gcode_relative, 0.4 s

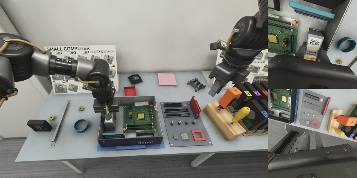R 430 -310 306, 0 0 -100, 48 -88 -1, 17. L 491 101 69, 0 0 -100, 0 100 0, 41. Base. Head -3 47. Camera 131 -4 654, 68 -4 -73, -5 -100 0

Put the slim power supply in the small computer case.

T2 G91 G1 X0.4 Y-0.9 Z-1.9 A0.0 B0.4 C-0.1 S55.8
